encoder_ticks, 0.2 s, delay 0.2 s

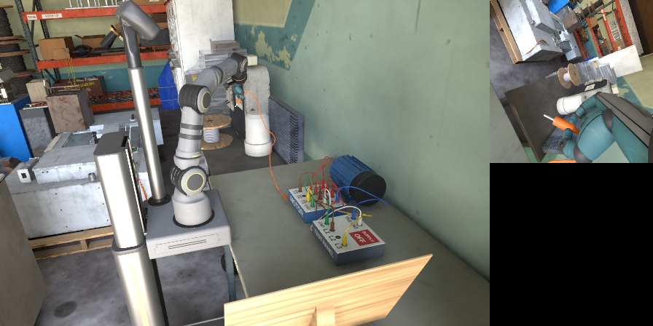R joints -20 8 31 77 16 58 -59, 342 392 402, 32 8 -95, -16 99 3, 2, tips 15 28 90, 16 46 91, 5 38 52. Torso joints 587. Base. Camera 39 -1062 764, 18 89 -41, 97 -23 -6
1822,2140,2405,2920,2233,2712,1373,2,15,28,90,16,46,91,5,38,52,587,0,0,2048

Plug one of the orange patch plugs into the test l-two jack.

1766,2133,2434,2679,2118,2792,1326,0,16,38,85,18,36,85,5,38,51,587,0,0,2048
